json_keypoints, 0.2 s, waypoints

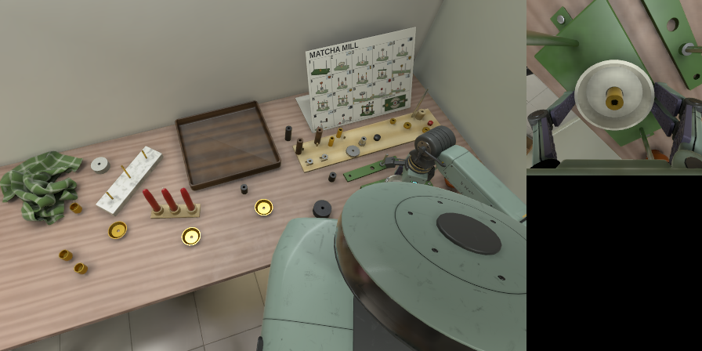R 542 -160 32, 0 0 -100, 99 -15 0, 106. Base. Camera 6 184 941, 50 8 -86, 15 -99 -1
{"arm": {"points": [542.0, -159.6, 151.6, 479.2, -150.4, 31.8, 604.0, -169.7, 31.4]}, "base": [0.0, 0.0, 0.000]}

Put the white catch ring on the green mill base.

{"arm": {"points": [542.3, -159.6, 151.7, 474.8, -149.7, 32.0, 608.4, -170.4, 31.3]}}
